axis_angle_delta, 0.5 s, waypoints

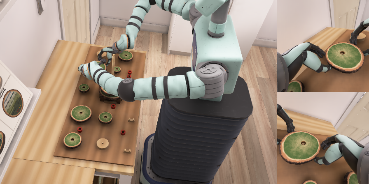R 532 -188 34, 21 27 -94, 79 -61 0, 38, tips 13 14 104, 20 64 105, 5 65 105. L 594 -84 34, -21 -45 -87, -91 42 0, 38, tips 12 -14 105, 18 -65 106, 3 -65 105. Base. Camera 347 1019 1083, -2 -69 -72, -99 -8 10

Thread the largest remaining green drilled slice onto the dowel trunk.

right position: 0.3 0.5 0.4; rotation: -0.40 -0.88 0.26 0.1; gripper: 3.8; thumb: 0.0 0.0 0.1; index: 0.0 0.0 0.0; middle: 0.0 0.0 0.0
left position: -0.2 -0.5 0.3; rotation: 0.03 -0.80 0.60 0.1; gripper: 3.8; thumb: 0.0 0.0 0.0; index: 0.0 0.1 0.0
base: 0.0 0.0 0.0
